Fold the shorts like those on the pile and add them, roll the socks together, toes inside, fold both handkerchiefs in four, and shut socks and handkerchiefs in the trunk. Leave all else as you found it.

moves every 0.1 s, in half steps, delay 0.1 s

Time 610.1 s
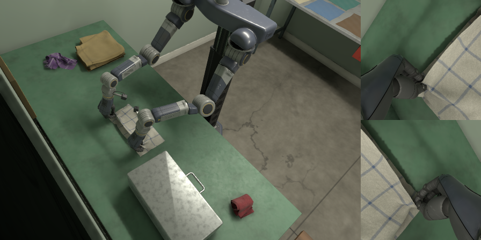C553 R430795474521593531451537421000t516550620i523555625m503555624r487552622l472554610e477741542 L472794427534593516584463540000t514457624i522449626m504450626r487453622l472451609e550742457

L501500501
hold
R501498501
hold
R503502503 L501504501
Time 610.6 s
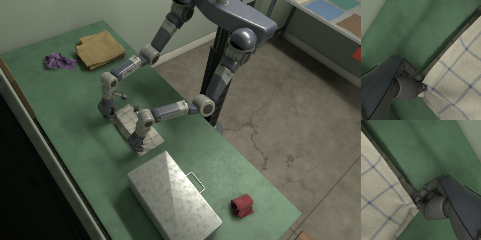C553 R430795474521593531451537422000t516550620i523555625m503555624r487552622l472554610e477741542 L472795427534593516584463540000t514457624i522449626m504450626r487453622l472451609e550742457

R503508503501498501500 L501510501
R502512504 L501512501
R502512504 L501512501
R503512506 L503514503
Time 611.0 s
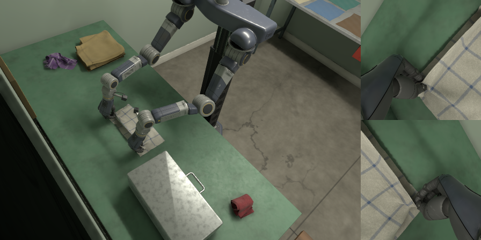C553 R430797475520593532451538421000t516550620i523555625m503555624r487552622l472554610e477741542 L472797427534593516584463540000t514457624i522449626m504450626r487453622l472451609e550742457

R504512504 L502514504
hold
L501500501
L503500500501498499500
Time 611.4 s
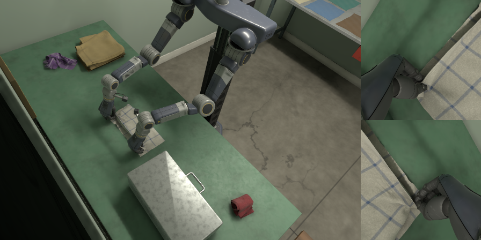C553 R430799475520593532451538421000t516550620i523555625m503555624r487552622l472554610e478741542 L472799427534593516584463540000t514457624i522449626m504450626r487453622l472451609e550743457

hold
L501498501500500500500
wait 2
Rt502512494i497488495m501495498r500501500l500501500 L503498503t504474488i498516493m501508495r500499500l500499500
R500500503t500501500i498494498m501498500r500503500l500503500 Lt502488494i499506497m501501497r500495500l499495500
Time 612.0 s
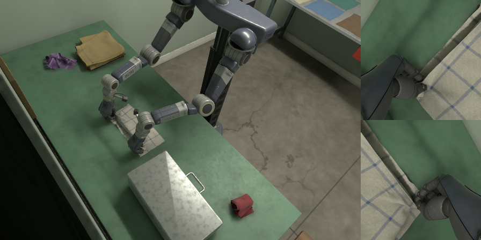C553 R430799475520593532451538421000t516550620i523555625m503555624r487552622l472554610e478741542 L472800427534593517583462540000t514457624i522449626m504450626r487453622l472451609e549743457

Rt499490504i499499500m501501501r500505500l500505500 Lt501502499i501495500m500495499r500493500l500491500
Rt499487504i500501500m500502501r500505500l500505500 Lt502507501i501497499m500493500r501493500l500493500
Rt499486504m500503500 Lt501508501i500495499m500494500r500494500l500495500
Rm500502500 Lt501507501r500496500l501497500
